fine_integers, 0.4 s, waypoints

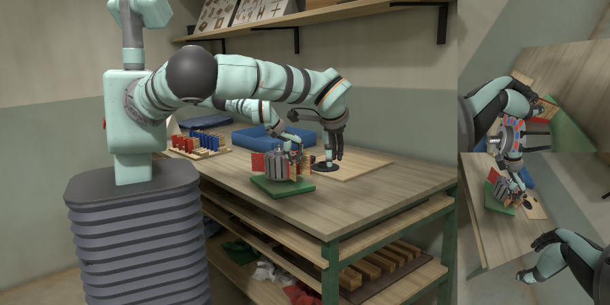R 439 -421 1024, 0 1 -100, 71 70 0, 52, tips 13 7 105, 17 72 105, 4 72 105. L 478 -132 935, 0 5 -100, -100 3 0, 2, tips 14 -32 105, 18 -46 105, 4 -46 106. Base. Camera -17 -1131 1286, 26 93 -27, 95 -29 -8
43949,-42054,102411,-12107,-28959,-90,5230,1266,705,10469,1741,7217,10533,383,7172,10517,47848,-13183,93530,-21663,22225,557,182,1376,-3158,10463,1838,-4635,10519,390,-4565,10614,0,0,0

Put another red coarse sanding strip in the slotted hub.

43965,-42019,102413,-12106,-28960,-84,5272,1279,672,10469,1736,7248,10530,382,7176,10512,47709,-13133,94227,-21738,22258,482,247,1378,-3042,10470,1829,-4753,10530,389,-4675,10617,-9,6,1
